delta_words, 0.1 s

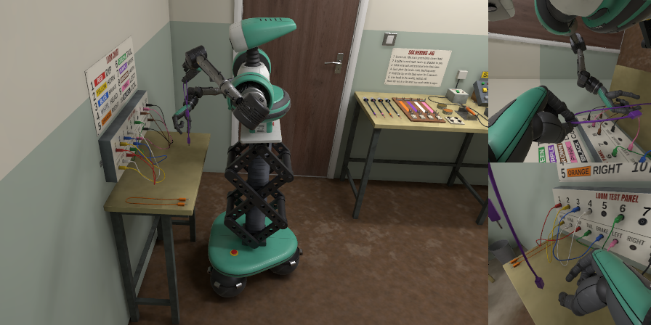R -257 804 1582, 28 73 -62, -90 -3 -44, 10, tips 15 29 124, 15 65 125, 7 44 74, -10 40 66, -21 39 60. L -230 523 1498, -61 74 28, -37 4 -93, 0, tips 10 -47 122, 20 -47 124, 7 -45 63, -10 -43 56, -22 -42 51. Base. Camera 1768, 2 52 85, 100 -4 0

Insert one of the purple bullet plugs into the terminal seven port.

R right 9 down 8 near 27 tipnear 1 ccw 4 open 1t500500500i500500500m500500500l500500500 L right 0t507488495i500513494m500500500r500500500l500500500 B500500500
